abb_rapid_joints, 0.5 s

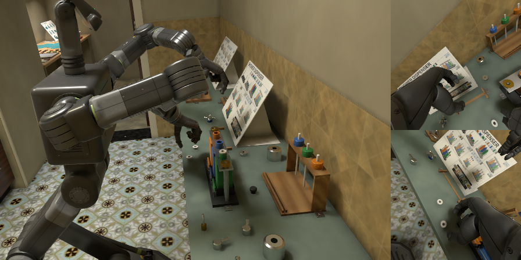R joints 110 -1 -115 118 -127 63 -76, 337 115 901, 0 0 -100, 87 50 0, 46, tips 15 16 124, 24 78 125, 6 77 125, -10 40 66, -21 39 60. L joints 124 54 -105 121 77 -75 68, 460 200 1073, 0 0 -100, -100 1 0, 47, tips 15 -16 124, 24 -78 126, 6 -77 126, -10 -40 66, -22 -39 60. Torso joints 278. Base. Camera 315 -964 1470, 5 90 -43, 99 -8 -7
T_ROB_R: MoveAbsJ [110.0,-0.6,-114.7,117.9,-127.3,63.0,-75.7], vmax, fine, tool0;
T_ROB_R: g_MoveTo 46.4;
T_ROB_R: Set_thumb [14.7,16.2,124.0];
T_ROB_R: Set_index [23.9,77.6,125.3];
T_ROB_R: Set_middle [6.3,77.4,124.8];
T_ROB_R: Set_ring [-9.7,39.9,66.1];
T_ROB_R: Set_little [-21.5,38.7,59.5];
T_ROB_L: MoveAbsJ [124.0,54.1,-104.7,120.5,76.6,-74.9,68.2], vmax, fine, tool0;
T_ROB_L: g_MoveTo 46.7;
T_ROB_L: Set_thumb [15.0,-15.9,124.3];
T_ROB_L: Set_index [24.0,-77.9,125.7];
T_ROB_L: Set_middle [5.9,-77.4,125.6];
T_ROB_L: Set_ring [-10.0,-40.5,66.2];
T_ROB_L: Set_little [-21.6,-38.9,59.5];
Set_torso [278.3];
Set_base [0.0,0.0,0.0];

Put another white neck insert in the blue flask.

T_ROB_R: MoveAbsJ [103.0,-0.5,-116.1,116.2,-133.4,65.0,-75.8], vmax, fine, tool0;
T_ROB_R: g_MoveTo 46.1;
T_ROB_R: Set_thumb [14.8,16.1,124.0];
T_ROB_R: Set_little [-21.3,38.7,59.6];
T_ROB_L: MoveAbsJ [123.0,54.1,-105.3,120.7,75.5,-74.2,68.7], vmax, fine, tool0;
T_ROB_L: g_MoveTo 47.1;
T_ROB_L: Set_thumb [15.1,-15.9,124.3];
T_ROB_L: Set_index [23.9,-78.1,125.8];
T_ROB_L: Set_ring [-10.1,-40.5,65.5];
T_ROB_L: Set_little [-21.0,-39.1,58.9];
Set_torso [285.3];
